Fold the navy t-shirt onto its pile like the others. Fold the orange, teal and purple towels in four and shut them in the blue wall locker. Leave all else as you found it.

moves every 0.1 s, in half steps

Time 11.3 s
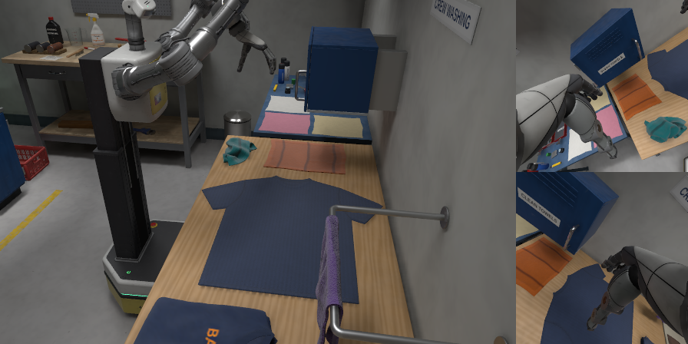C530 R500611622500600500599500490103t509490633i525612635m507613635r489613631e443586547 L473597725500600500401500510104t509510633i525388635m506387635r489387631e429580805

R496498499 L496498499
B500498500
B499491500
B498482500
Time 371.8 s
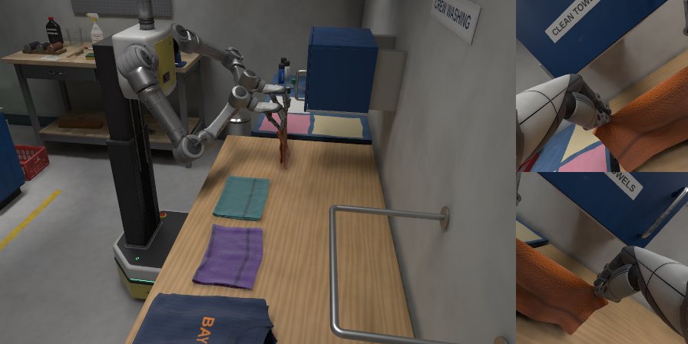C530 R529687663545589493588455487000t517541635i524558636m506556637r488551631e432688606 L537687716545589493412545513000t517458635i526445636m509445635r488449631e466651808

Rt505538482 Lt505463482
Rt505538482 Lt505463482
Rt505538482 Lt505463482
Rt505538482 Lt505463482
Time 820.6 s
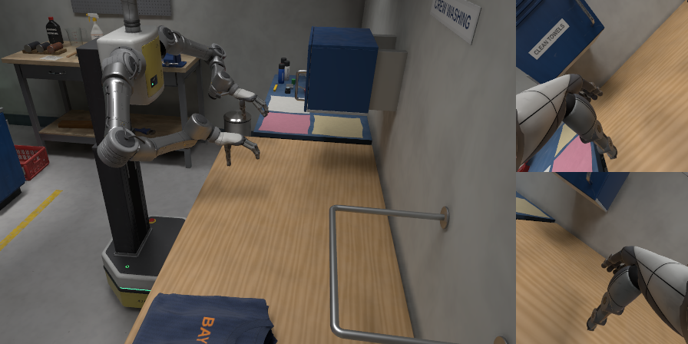C530 R488697605534594507594466500103t509490633i525612635m506612635r489613631e390649533 L498694709535594496414534538104t509510633i525388635m507388636r488386631e442646808

hold
hold
hold
hold
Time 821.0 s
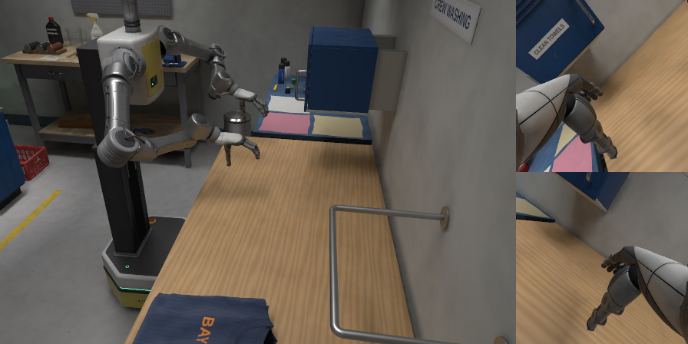C530 R488697605534594507594466500103t509490633i525612635m506612635r489613631e390649533 L498694709535594496414534538104t509510633i525388635m507388636r488386631e442646808

done
